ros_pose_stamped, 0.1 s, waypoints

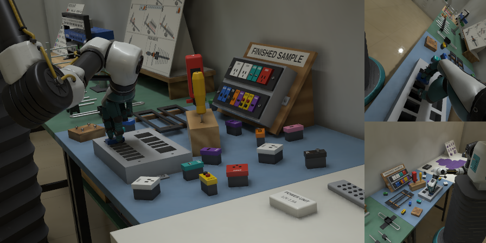R 303 -236 66, 0 1 -100, 63 78 1, 31, tips 15 23 124, 23 70 125, 6 70 125, -10 40 66, -21 39 59. Base. Camera -865 -1102 455, 84 48 -25, 47 -87 -10
pose: {position: {x: 0.3027, y: -0.2355, z: 0.0659}, orientation: {x: -0.334, y: -0.942, z: -0.005, w: 0.002}}
gripper: {position: 0.0313}
thumb: {thumb_x: 0.0151, thumb_y: 0.0235, thumb_z: 0.1239}
index: {index_x: 0.0235, index_y: 0.0697, index_z: 0.1252}
middle: {middle_x: 0.0059, middle_y: 0.0698, middle_z: 0.1246}
ring: {ring_x: -0.0099, ring_y: 0.0402, ring_z: 0.0656}
little: {little_x: -0.0215, little_y: 0.0394, little_z: 0.0591}
base: {forward: 0.0000, left: 0.0000, turn_left: 0.000}

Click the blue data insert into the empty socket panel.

pose: {position: {x: 0.3013, y: -0.2358, z: 0.0516}, orientation: {x: -0.334, y: -0.942, z: -0.008, w: 0.001}}
gripper: {position: 0.0314}
thumb: {thumb_x: 0.0144, thumb_y: 0.0240, thumb_z: 0.1240}
index: {index_x: 0.0235, index_y: 0.0707, index_z: 0.1255}
middle: {middle_x: 0.0059, middle_y: 0.0711, middle_z: 0.1250}
ring: {ring_x: -0.0099, ring_y: 0.0400, ring_z: 0.0650}
little: {little_x: -0.0213, little_y: 0.0394, little_z: 0.0592}
base: {forward: 0.0002, left: 0.0004, turn_left: 0.001}
